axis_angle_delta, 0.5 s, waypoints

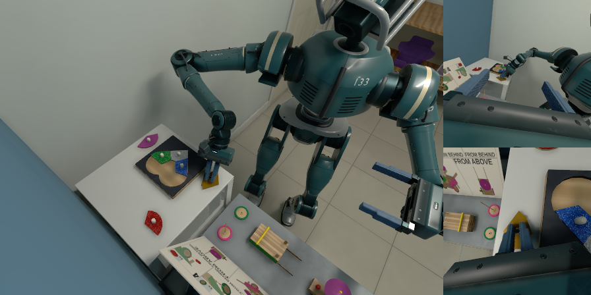R 442 -269 905, 53 3 -84, 6 -100 0, 12. L 435 135 1155, -15 -99 -7, -99 15 4, 110. Base. Camera 814 -81 1619, -56 -23 -79, -42 91 3

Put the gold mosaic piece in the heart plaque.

right position: 0.4 -1.7 4.5; rotation: 0.06 -0.07 1.00 0.5; gripper: 0.0
base: 0.0 0.0 0.0
